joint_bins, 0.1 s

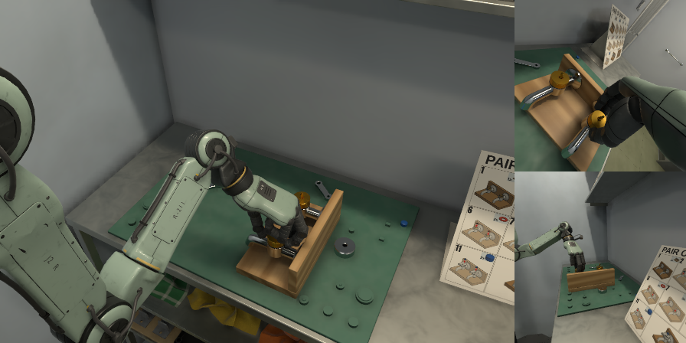R joints -6 -2 120 -36 -102 57, 493 -67 113, 0 -1 -100, 43 -90 1, 41, tips 20 26 149, 31 86 150, 8 86 150, -13 50 69. Torso joints 755. Base. Camera 7 -443 841, 56 49 -66, 64 -77 -3

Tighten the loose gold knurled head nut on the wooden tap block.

136 122 134 144 144 99 90 128 128 128 128 128 128 128 128 128 128 128 130 128 128 128 128
